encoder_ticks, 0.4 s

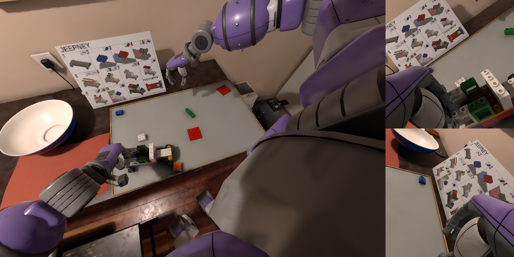R joints 121 68 -122 100 89 -29 1, 515 -298 177, 0 0 -100, 86 50 0, 28, tips 15 25 124, 24 68 125, 6 68 125, -10 40 66. L joints 65 48 -81 130 18 -65 62, 377 55 110, 1 -6 -100, -90 44 -4, 10, tips 13 -33 124, 21 -57 126, 6 -59 125, -10 -43 56. Torso joints 466. Base. Head -41 61. Camera 119 -43 585, 37 -32 -87, -66 -75 0
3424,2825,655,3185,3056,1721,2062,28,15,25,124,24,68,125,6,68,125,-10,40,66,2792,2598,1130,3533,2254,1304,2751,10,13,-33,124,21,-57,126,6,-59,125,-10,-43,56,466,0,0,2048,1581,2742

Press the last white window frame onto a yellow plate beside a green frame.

3425,2825,654,3186,3056,1721,2062,28,15,25,124,24,67,125,7,69,125,-10,40,66,2795,2599,1133,3537,2260,1298,2750,0,20,-64,111,20,-39,119,6,-46,119,-10,-43,56,466,0,0,2048,1581,2742
